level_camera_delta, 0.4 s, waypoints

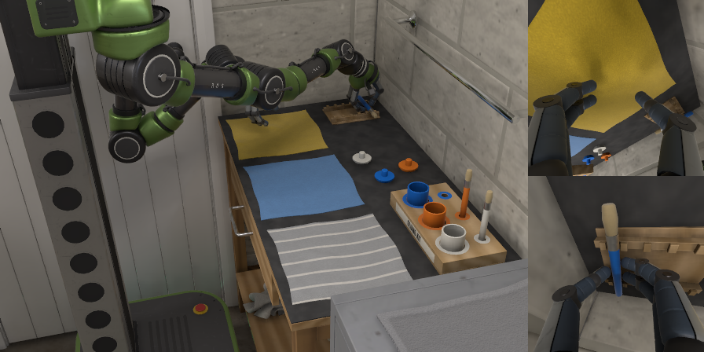R 274 819 1711, 14 93 33, -95 22 -21, 15, tips 0 -16 146, 12 16 147, -12 16 147. L -24 798 1627, 33 94 8, 56 -26 79, 54, tips 0 36 146, 12 -35 146, -12 -35 146. Base. Camera 1649, -2 53 85, 100 5 0

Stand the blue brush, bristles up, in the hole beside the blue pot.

R500500500500500500485t500503499i500497499m500491499 L500500500500500500500t500500499i500500500m500500500
